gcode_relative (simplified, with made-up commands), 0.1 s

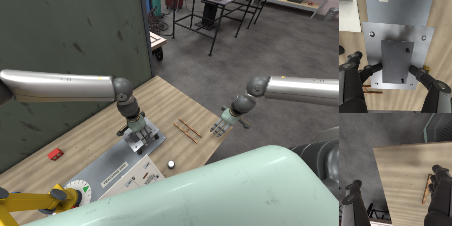R 375 -421 88, 15 -8 -99, -48 87 -14, 126, tips 0 -86 138, 23 85 140, 0 85 140, -23 84 140. L 443 48 108, 2 0 -100, 87 49 1, 57, tips 0 39 138, 23 -80 144, 0 -36 140, -23 -80 144. Base. Camera 123 -22 708, 54 -16 -83, -28 -96 0

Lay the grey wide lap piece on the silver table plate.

T2 G91 G1 X-0.3 Y-0.8 Z3.7 A0.0 B0.0 C0.0 S56.0
